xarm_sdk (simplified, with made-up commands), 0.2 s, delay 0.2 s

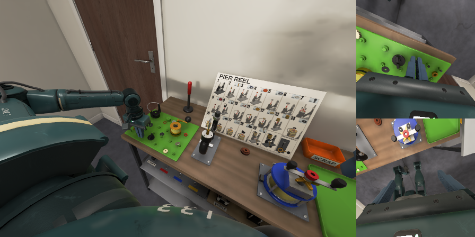R 317 -154 316, 0 0 -100, 0 -100 0, 110. L 318 448 29, -1 0 -100, -27 96 0, 5. Base. Head 37 40. Camera 97 51 482, 61 46 -64, 60 -80 0
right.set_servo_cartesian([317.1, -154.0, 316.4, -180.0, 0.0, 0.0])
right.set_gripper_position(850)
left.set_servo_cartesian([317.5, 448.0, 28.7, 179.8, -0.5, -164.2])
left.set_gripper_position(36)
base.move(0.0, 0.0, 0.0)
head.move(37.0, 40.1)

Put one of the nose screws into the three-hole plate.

right.set_servo_cartesian([317.1, -154.0, 316.8, -180.0, 0.0, 0.0])
left.set_servo_cartesian([317.3, 446.6, 42.7, 180.0, -0.7, -164.3])
left.set_gripper_position(2)
base.move(-0.1, 0.0, 0.0)
head.move(36.9, 40.1)
